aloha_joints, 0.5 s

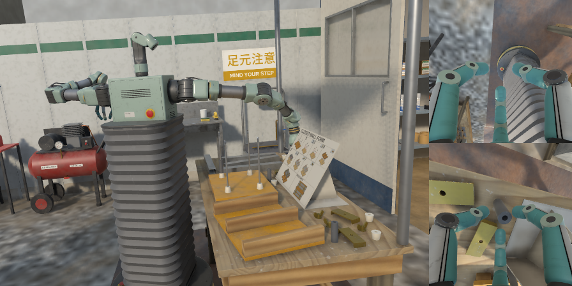R joints 75 76 -119 53 -96 64 -43, 319 -750 39, -9 -18 -98, -99 -5 10, 39, tips 0 -28 147, 24 14 147, -24 14 147. L joints 100 81 -84 120 -127 130 -41, 350 421 314, 0 0 -100, 82 -57 0, 41, tips 0 28 146, 25 -14 147, -25 -14 147. Torso joints 426. Base. Camera -1491 -683 537, 95 22 -21, 21 -98 -7
[1.753, 1.421, -1.466, 2.099, -2.216, 2.264, -0.719, 0.29, 0.000, 0.028, 0.146, 0.025, -0.014, 0.147, -0.025, -0.014, 0.147, 1.316, 1.319, -2.070, 0.920, -1.670, 1.117, -0.745, 0.28, 0.000, -0.028, 0.147, 0.024, 0.014, 0.147, -0.024, 0.014, 0.147, 0.426, 0.000, 0.000, 0.000]

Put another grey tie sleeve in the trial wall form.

[1.754, 1.421, -1.466, 2.100, -2.216, 2.265, -0.719, 0.29, 0.000, 0.028, 0.146, 0.025, -0.014, 0.147, -0.025, -0.014, 0.147, 1.183, 1.256, -2.038, 0.798, -1.539, 1.043, -0.804, 0.16, 0.000, -0.018, 0.147, 0.017, 0.010, 0.147, -0.016, 0.009, 0.147, 0.426, 0.000, 0.000, 0.000]
